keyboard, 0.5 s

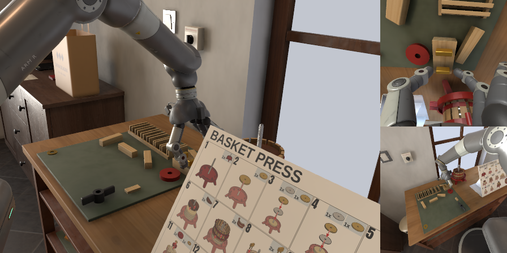R 24 456 885, 14 98 -17, 78 0 62, 48, tips 0 -37 176, 30 123 159, 0 34 178, -30 125 157. Base. Camera 1316, 1 38 93, 100 -3 0

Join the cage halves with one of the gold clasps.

> x19 thumb 0 7 0 middle 0 -7 0
